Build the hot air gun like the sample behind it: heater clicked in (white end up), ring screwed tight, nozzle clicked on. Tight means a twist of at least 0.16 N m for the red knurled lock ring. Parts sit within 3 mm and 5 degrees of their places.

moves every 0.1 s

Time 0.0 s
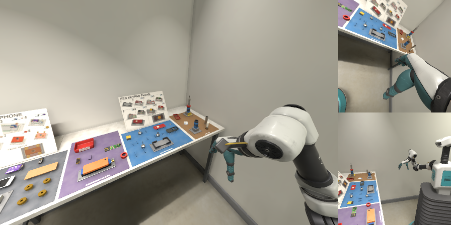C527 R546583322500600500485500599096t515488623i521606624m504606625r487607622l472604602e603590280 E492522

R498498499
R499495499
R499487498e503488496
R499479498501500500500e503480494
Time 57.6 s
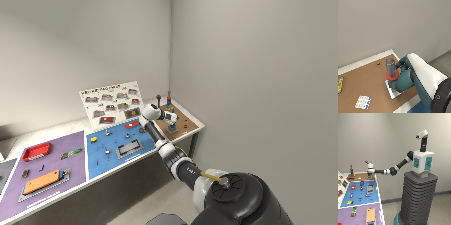C536 R508628410518577562596500472022t514521624i515572625m507546563r490543556l478542551e507610317 E457535

R498498501500522500500
R500498500500513500500t504522494
R501498499500505500500
hold
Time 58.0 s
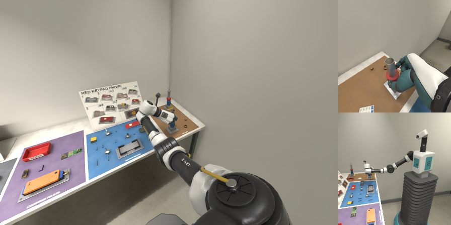C536 R507628410531576557588500452022t515522624i515572625m507546563r490543556l478542551e500600322 E457535

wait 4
R502498499
hold
hold
Rt503516497i502483496
Rt501505499i501495499
R501497499t500499500i500501500
Rt500497500i500503500
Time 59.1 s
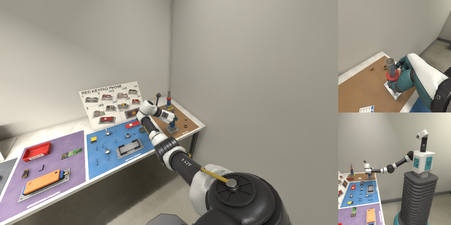C536 R508628410531576557588500452024t515520624i515572625m507546563r490543556l478542551e500601322 E457535

Rt501495500i500505500m500500501
Rt501494500i500506500m500499505r500499502l500499501
Rt500496500i500504500m500499506r500498506l500498505
Rt500499500m500500506r500498505l500498504
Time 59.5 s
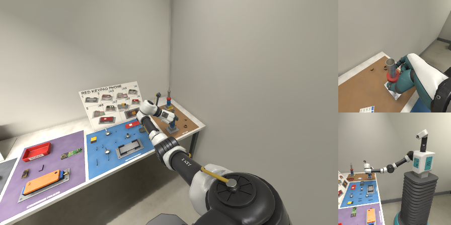C536 R508628410531576557588500452032t515515624i515578625m507545565r490542557l478541551e500600323 E457535

R500499498500499500500m500500506r500497504l501499506
R501499498500493500500m500499505r500498503
R502499498500485500500r500499503l501500504
R504498498500477500500m499499502l500500502
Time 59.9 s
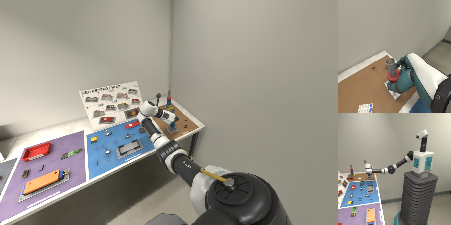C536 R508628410525577559592500462032t515515624i515579625m507544573r490539563l479539558e504606320 E457535

R504498498500471500500
R504498498500466500500m500500501r500501501l500500501
R505498498500462500500r500501501
R505497499500459500500r500501501
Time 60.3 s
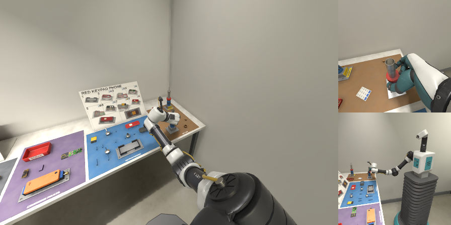C536 R509628410494577564599500510032t515515624i515579625m506543574r490540565l479539560e523619311 E457535

R505497500501458500500r500500501
R504497501501458500500
R503497502500458500500
R503497503500458500500
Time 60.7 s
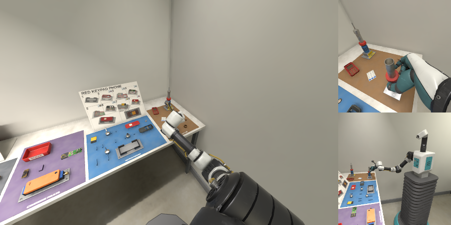C536 R509628411458577548574499567032t515515624i515579625m506543574r490540566l479539560e556616308 E457535

R502498503499459501500
R502498502499463501500
R501496502500469501500
R501496503500473500500
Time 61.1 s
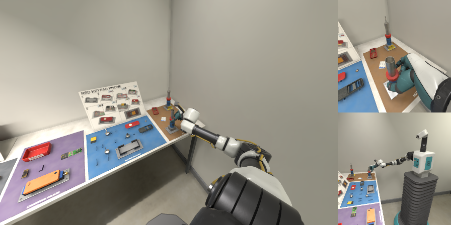C536 R508628410439577518528500596032t515515624i515579625m506543574r490540566l479539560e580593313 E457535

R502497504500476500500
R502498504500478500500
R502498503500480500500
R501497502500480500500
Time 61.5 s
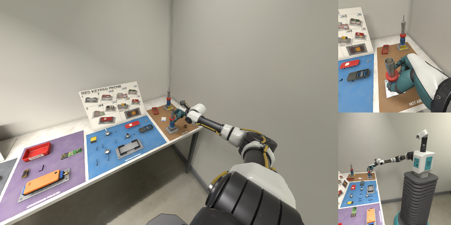C536 R509628411436577499498500600032t515515624i515579625m506543574r490540566l479539560e581584317 E457535

R499498501500480500500
R498498500500481500500
R498498500500483500500
R498498499500490500500
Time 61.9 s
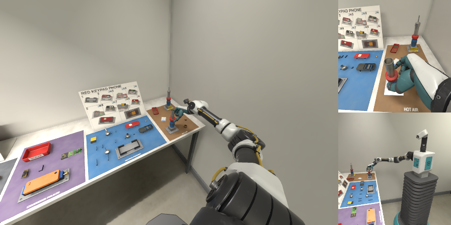C536 R509628412439577480468500595032t515515624i515579625m506543574r490540566l479539560e573588322 E457535

hold
hold
hold
hold
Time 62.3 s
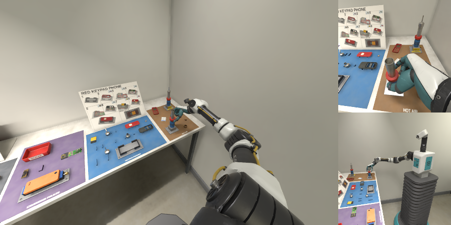C536 R509628412440577478465500594032t515515624i515579625m506543574r490540566l479539560e572588322 E457535

hold
R499498498
hold
R499498498
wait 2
Rt500505500i500495500
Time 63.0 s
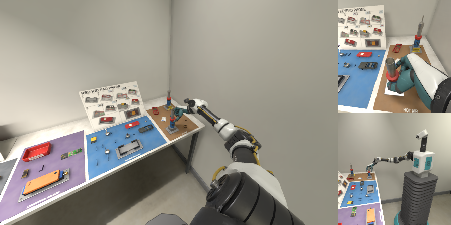C536 R509628411440577478466500594032t515515624i515579625m506543574r490540566l479539560e572588322 E457535

hold
Ri500495500
Rt500504500i500495500
Ri500495500
hold
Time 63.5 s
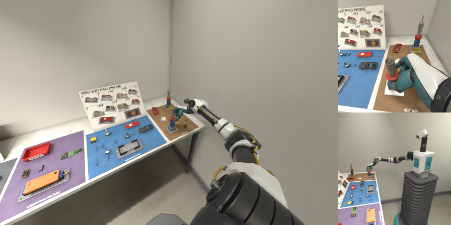C536 R508628411440577478466500594024t515519624i515573626m507543574r490540566l479539560e572588322 E457535

Rt501511498i502488497m500500497r500501498l500500498
Rt501520495i503480494r500500497l501500497
R500498498500502500500t502522495i503478494m500500497
R500498498500508500500t502523495i503477494m500500497r500500497l501501497
R501498497500514499500m500500497r500500497
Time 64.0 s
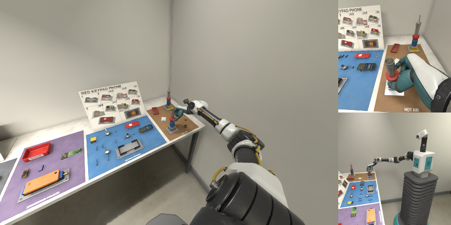C536 R509628412438577483473500596022t515520624i516571625m507544570r490540562l479540556e574588321 E457535

R501498496500518499500t502523494m500500497l500500498
R500498496500520500500i502478494m500500497r500500497l500500498
R499498496500520501500
R499498496501520501500m500500497r500501497l500501498
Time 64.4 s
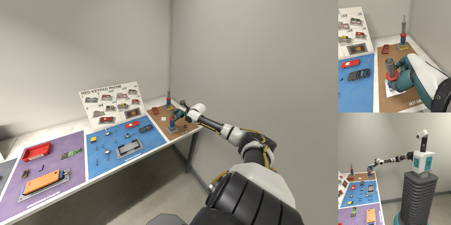C536 R509628411436577498498500600022t515521624i515571625m507544567r491540559l479540554e581585317 E457535

R498499495501522500500
R498499495500525500500m500500497l500501498
R498499496500526501500m500501498r499501499
R498499496500531500500
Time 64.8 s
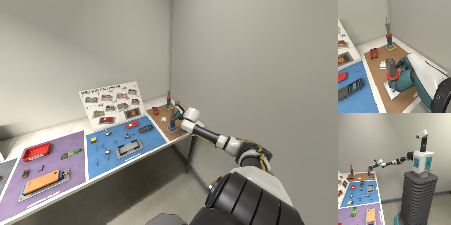C536 R508628411440577524536500593022t515521624i515572626m507544563r490541557l479541552e580594312 E457535

R498499496500537500500
R497498496500542500500i503477493m500501499r500501499l500501499
R496499496500543500500
R494499497500542500500
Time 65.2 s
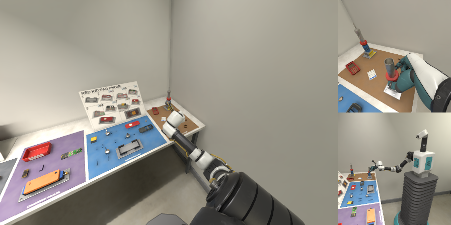C536 R509628410460576550578500562023t515520624i515570625m507545563r490542556l478542551e553618308 E457535

R494499497500543500500
R494499498500542499500
R494499498499542499500
R494499499499540500500
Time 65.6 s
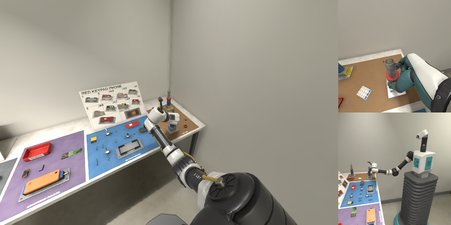C536 R508628410502577564600500498023t514520624i514571625m507545562r490542556l478542551e520619312 E457535

R494499500500535500500
R495498500500532500500
R496498500499526500500
R497498500499518500500
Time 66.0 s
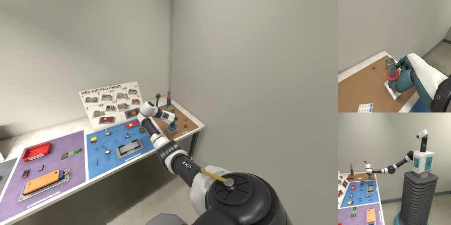C536 R508628410527576559591500459023t514521624i514571625m507545562r490542556l478542551e502604321 E457535

R498498499500509500500
R499498499
hold
R500498499499500501500
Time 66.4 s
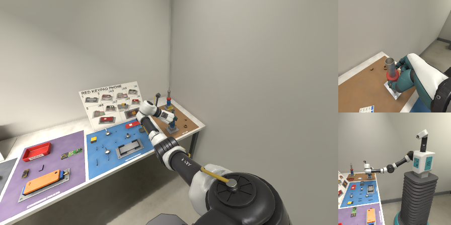C536 R507628410531576557588500452022t514521624i514572625m507545562r490542556l478542551e499600322 E457535

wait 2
Rt503516497i503484496r500501500
Rt501505499i501495499r500501500
Rt500499500i500501500r500499500
Rt500496500i500503500r500499500
Rt500494500i500504500m500500501
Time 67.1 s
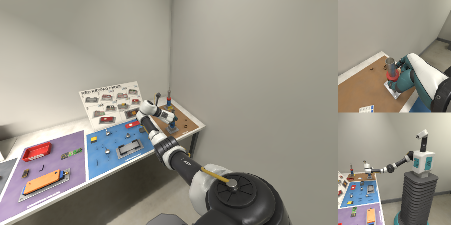C536 R507628410531577556588500452026t514520624i515575625m507545562r490542556l478542551e500600323 E457535

Rt500494500i500505500m500499505r500499502l500499501
Rm500499506r500499506l501498505
Rt501499500i500502500m500500506r500499505l501497505
R500498498500498500500m500500506l501498505
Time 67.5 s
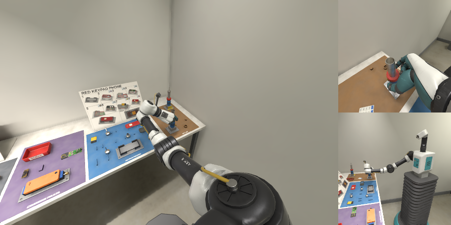C536 R507628410531577556588500452033t514514624i515579625m507544568r490541561l479540555e500600323 E457535

R501498498500492500500t501500501m500499505r500500502l500500503
R502498498500485500500m500499504r500500502l500500503
R504499497500477500500
R504498497501471500500r500500502
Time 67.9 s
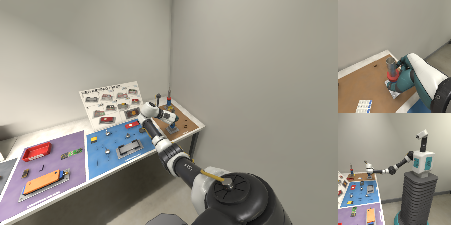C536 R508628410518577561596500471032t515514625i515579625m507543574r490541563l479539558e507609318 E457535

R505498498501466500500r500500502l500500501
R505498499500462500500r500500502
R505498500500460500500
R505497500500459500500
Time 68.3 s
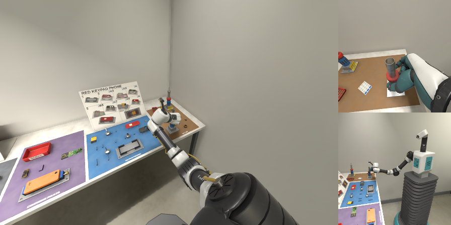C536 R509629411484577562597500526032t515514625i515579625m507544574r490540565l478539559e529621309 E457535

R504497501501458500500
R503497502501458500500
R503497502500459500500
R503497502499458500500
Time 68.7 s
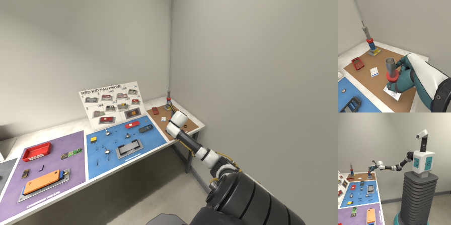C536 R508629411451577541564499577032t515514625i515579625m507544574r490541566l478539559e564612309 E457535

R502498502499462501500
R501497503499468501500
R501497504500473501500
R501497504500476501500
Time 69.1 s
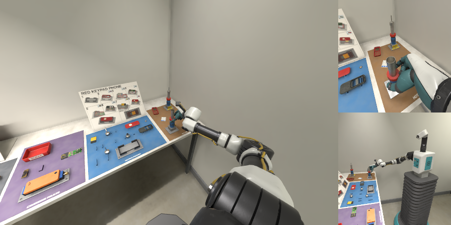C536 R508629410437577512518500598032t515514625i515579625m507544574r490541566l478539559e581590314 E457535

R502497504500479500500
R502497503500480500500
R501498502500480500500
R500498501500480500500
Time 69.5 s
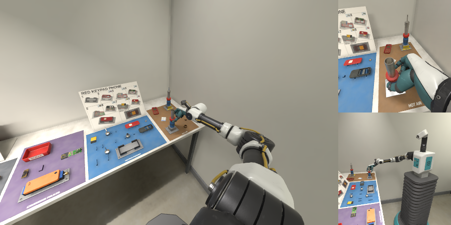C536 R509628412436577492488500599032t515514625i515579625m507544574r490541566l478539559e580585318 E457535

R498498500500481500500
R497498500500483500500
R498498499500490500500
hold
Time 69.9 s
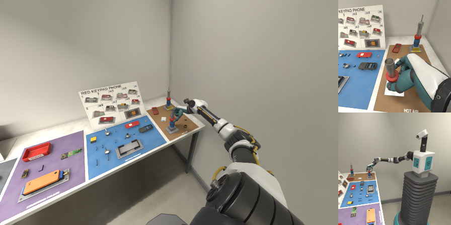C536 R508628412439576478466500594032t515514625i515579625m507544574r490541566l478539559e572589322 E457535

hold
Rt500501500i500499500
Rt500505500i500495500
hold
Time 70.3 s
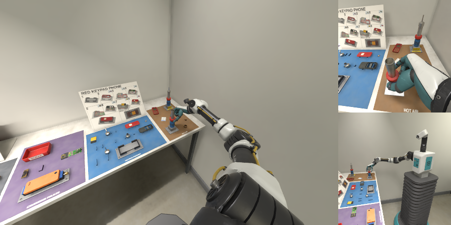C536 R508628412439576478466500594032t515515625i515579625m507544574r490541566l478539559e572589322 E457535

Rt500505500i500495500
Rt500505500i500495500
Rt500500499i500495500
Rt500501499i501499500
Rt500510498i501491498m500500499r500500499l501500499
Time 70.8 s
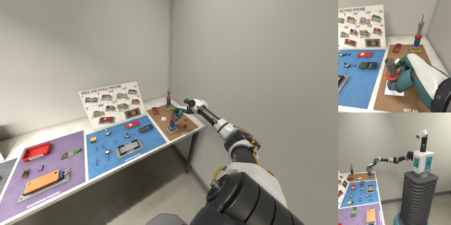C536 R508628412439576478466500594025t515518625i515573626m507544574r490541566l478539559e572589322 E457535

Rt501519496i502483496m500500497r500500497l501500497
Rt502525494i503478494
Rm500500497r500500497
R500498498501504499500i503478494m500500497r500500497l500500498
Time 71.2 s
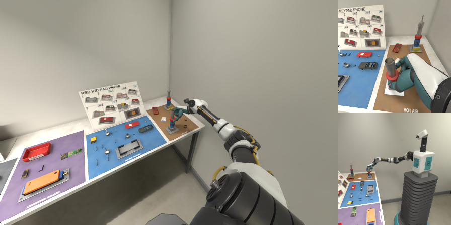C536 R508628412439576478466500594022t515521624i516571625m507544570r490540562l479539556e572589322 E457535

R500498498501511499500m500500497l500500498
R501498497500517500500t501517497i501485497m500500497r500500497l500501498
R501498496500519500500t502518496i502484496m500500497r500500497l501501498
R500498496500520500500m500500497l500501498
